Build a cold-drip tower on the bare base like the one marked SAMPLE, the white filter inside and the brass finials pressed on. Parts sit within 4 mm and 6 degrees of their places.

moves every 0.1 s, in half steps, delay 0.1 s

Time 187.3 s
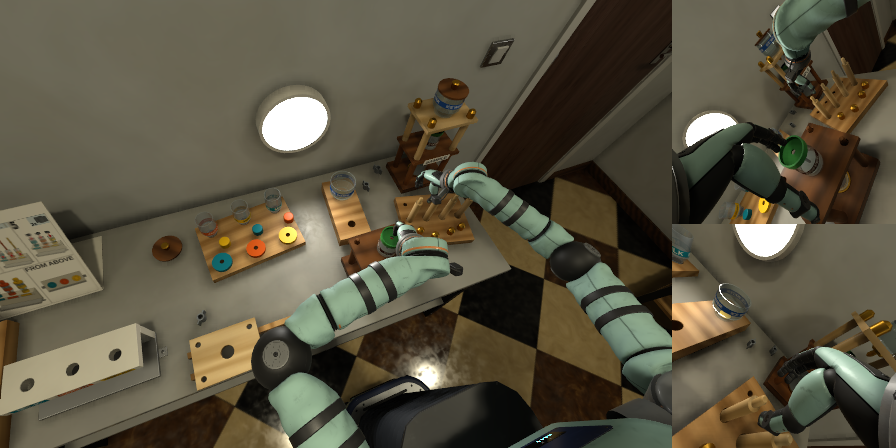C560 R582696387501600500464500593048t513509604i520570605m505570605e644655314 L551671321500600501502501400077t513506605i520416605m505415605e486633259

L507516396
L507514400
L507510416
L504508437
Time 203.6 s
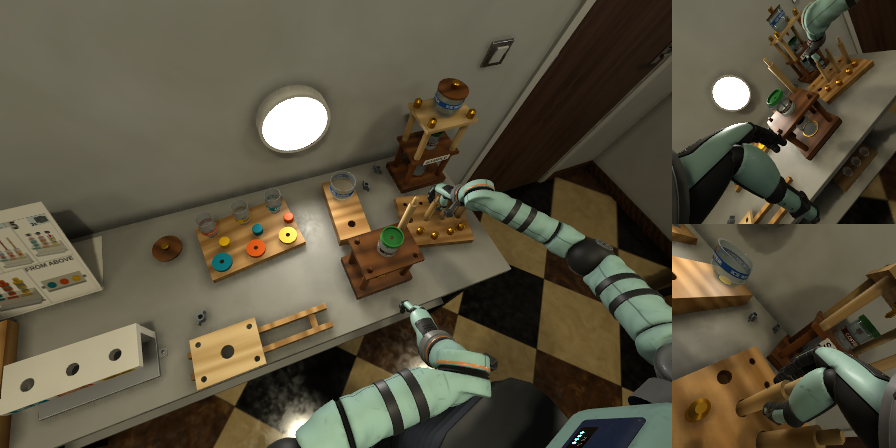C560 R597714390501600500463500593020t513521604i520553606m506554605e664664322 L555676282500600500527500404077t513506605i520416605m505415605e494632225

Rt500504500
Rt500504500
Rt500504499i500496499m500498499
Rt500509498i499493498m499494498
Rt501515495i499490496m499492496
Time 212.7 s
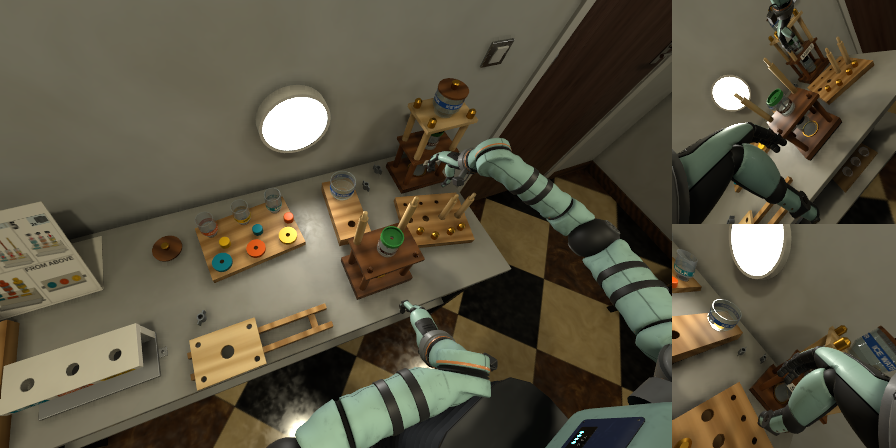C560 R593681391499600501458499591047t513509604i520569605m506569605e665652326 L555676282500600500527500404077t513506605i520416605m505415605e494631225

R592536503499508499500
R571544502500506500500
R547550501500504500500
R523540500
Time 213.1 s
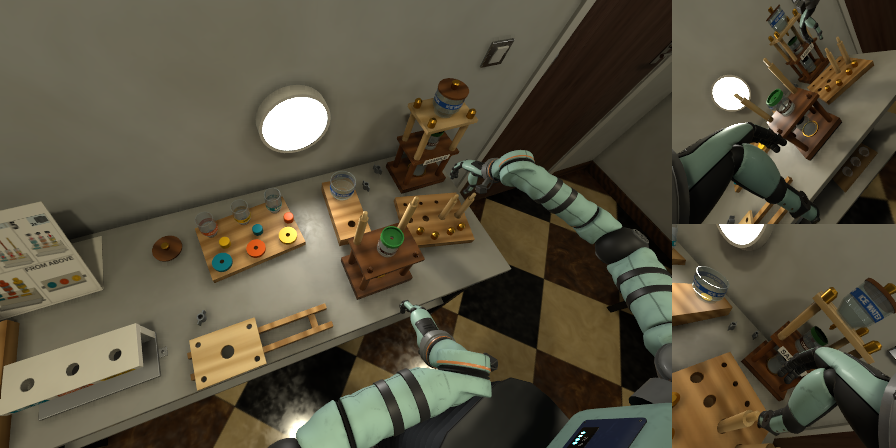C560 R611691392499600500463499593047t513509604i520569605m506569605e677655322 L555676282500600500527500404077t513506605i520416605m505415605e494632225

R506526497
R499514496
R499504496
R500498497500502500500
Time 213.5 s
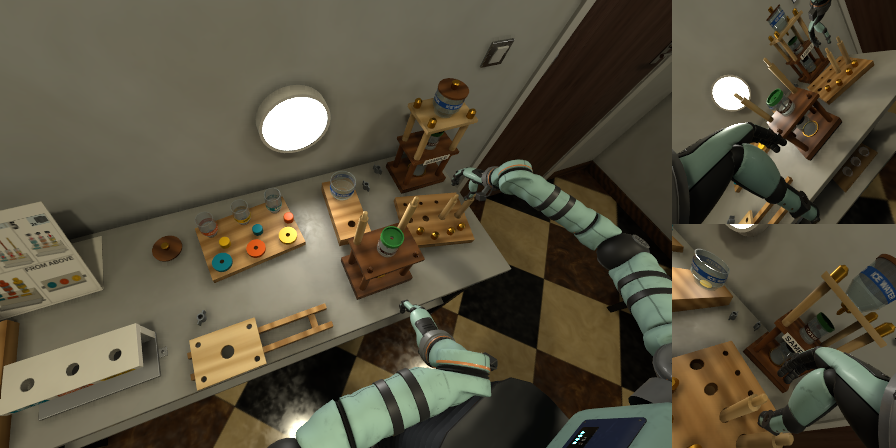C560 R612697392500600500464500593047t513509604i520569605m506569605e678657322 L554676282500600500527500404077t513506605i520416605m505415605e494632225

hold
hold
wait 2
R497496497
R496494496
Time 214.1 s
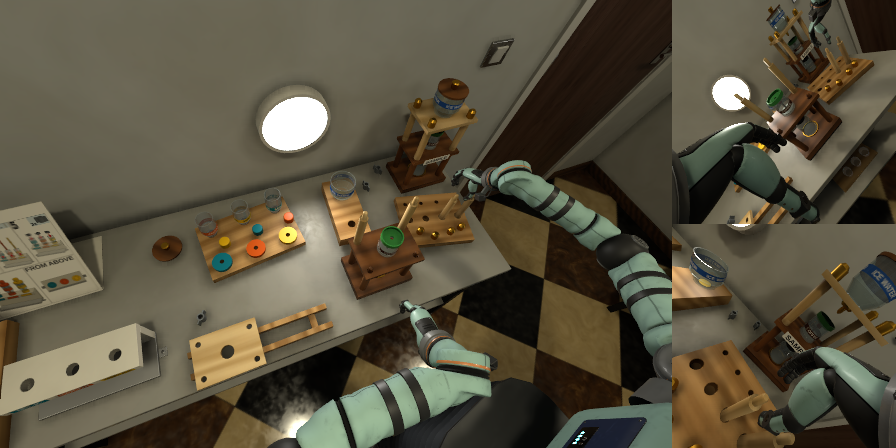C560 R612697392499600500464500593047t513509604i520569605m506569605e677657322 L555676282500600500527500404077t513506605i520416605m505415605e494632225

hold
hold
hold
R501520496t500506500i500495500m500495500
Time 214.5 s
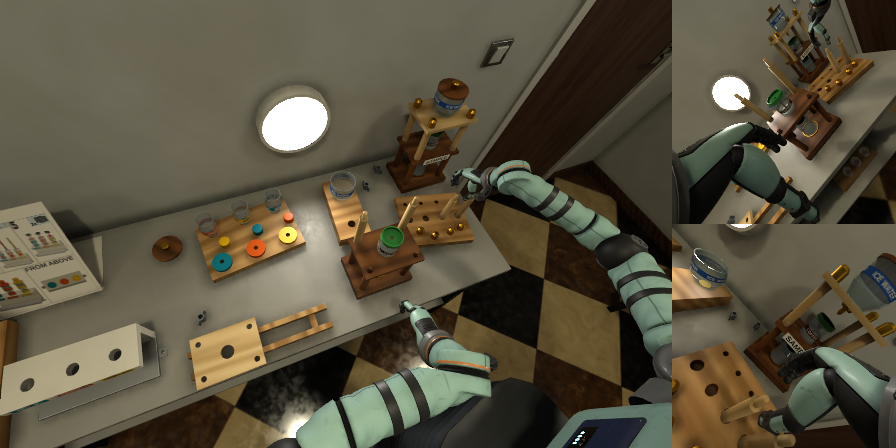C560 R612697392499600500464500593047t513509604i520569605m506569605e677657322 L555676282500600500527500404077t513506605i520416605m505415605e494632225

R500546494
R499556496i500495500m500495500
R500556497t500504500i500495500m500495500
R500546497t500504500i500495500m500495500
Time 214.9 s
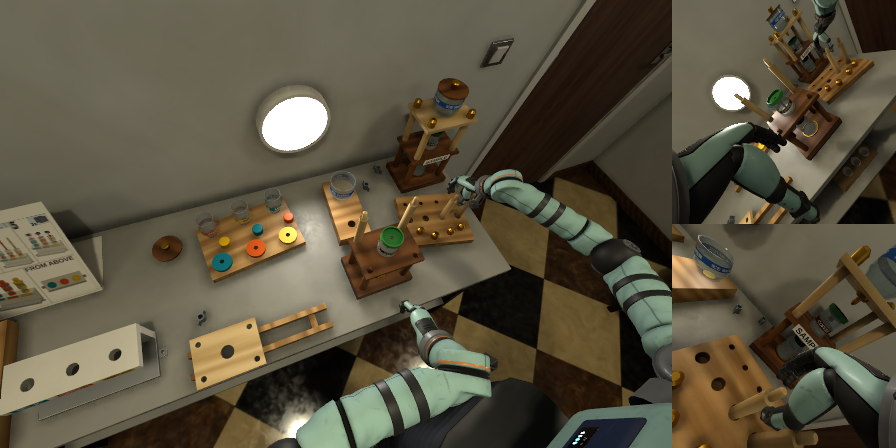C560 R612710392499600500464500593034t513516604i520563605m506563605e676662320 L555676282500600500527500404077t513506605i520416605m505415605e494632225

R499532496i500495500m500495500
R501514496t500504500i500495500m500495500
R501502496t500504500i500495500m500495500
Ri500495500m500495500
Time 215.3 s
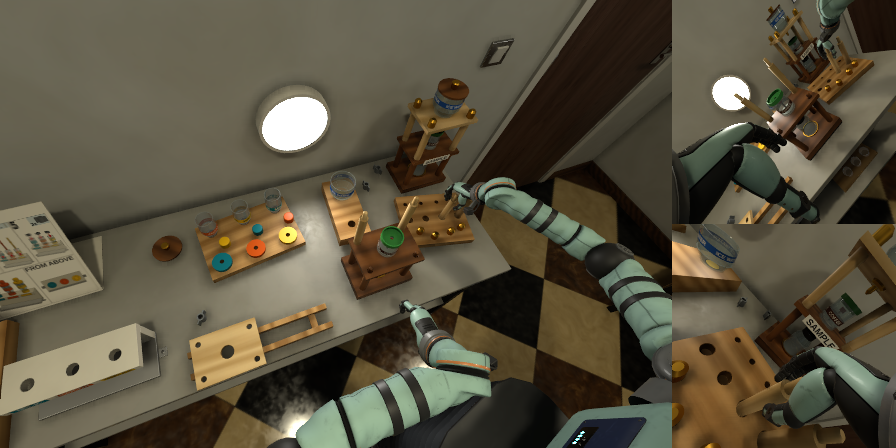C560 R612714392500600500464500593024t513520604i520557605m506557605e675664319 L555676282500600500527500404077t513506605i520416605m505415605e494632225

Rt500504500i500495500m500495500
Rt500504500i500496500m500496500
Rt500504500
Rt500499500i500499500m500499500
